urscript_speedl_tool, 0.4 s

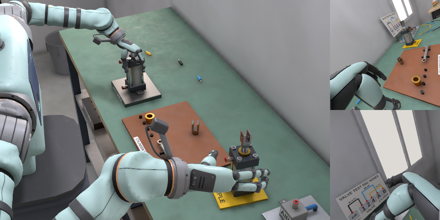R 112 575 566, 56 39 73, 80 -4 -59, 81, tips 13 -10 103, 18 89 104, 3 90 105. L -131 902 1368, 9 94 -31, -96 17 23, 34, tips 13 -7 105, 13 -71 106, 5 -37 62. Base. Camera 1066, -2 62 78, 100 3 0

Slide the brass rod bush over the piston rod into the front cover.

speedl(in_tool([0.000, 0.000, 0.000, 0.00, 0.00, 0.00]), a=5) # right
rq_move(0) # right
set_thumb([0.000, 0.000, 0.000]) # right
set_index([0.000, 0.000, 0.000]) # right
set_middle([0.000, 0.000, 0.000]) # right
speedl(in_tool([0.030, -0.015, 0.069, 0.24, 0.15, -0.63]), a=5) # left
rq_move(146) # left
set_thumb([0.000, 0.000, 0.000]) # left
set_index([0.000, 0.000, 0.000]) # left
set_middle([0.000, 0.000, 0.000]) # left
set_base([0.000, 0.000, 0.000])
